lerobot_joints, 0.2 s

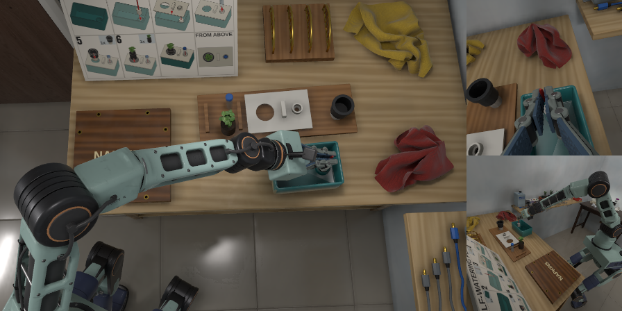R joints -5 41 -35 98 -54 10 -88, 632 -359 119, 42 -64 -64, -83 -56 0, 5. Torso joints 254. Base. Camera 318 -257 1105, 22 10 -97, 42 -91 0
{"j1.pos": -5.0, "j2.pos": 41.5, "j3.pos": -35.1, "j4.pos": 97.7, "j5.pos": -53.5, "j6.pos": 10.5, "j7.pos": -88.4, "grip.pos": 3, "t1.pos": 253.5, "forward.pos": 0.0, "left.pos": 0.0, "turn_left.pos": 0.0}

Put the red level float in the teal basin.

{"j1.pos": -5.6, "j2.pos": 42.5, "j3.pos": -36.1, "j4.pos": 97.9, "j5.pos": -53.7, "j6.pos": 9.6, "j7.pos": -87.3, "grip.pos": 0, "t1.pos": 253.5, "forward.pos": 0.0, "left.pos": -0.1, "turn_left.pos": 0.0}
